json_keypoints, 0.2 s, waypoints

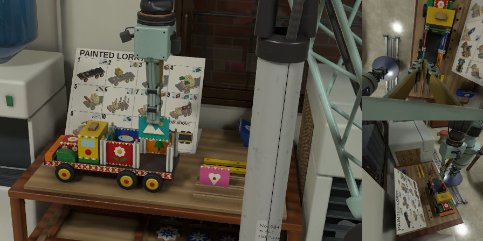R 625 475 228, 0 0 -100, 100 0 0, 3. Camera -606 243 756, 91 12 -40, 15 -99 4
{"arm": {"points": [624.3, 475.3, 348.4, 613.3, 475.1, 228.4, 635.9, 475.1, 228.5]}}

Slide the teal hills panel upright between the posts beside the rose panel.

{"arm": {"points": [623.9, 476.3, 339.4, 614.3, 476.1, 219.4, 634.3, 476.1, 219.4]}}
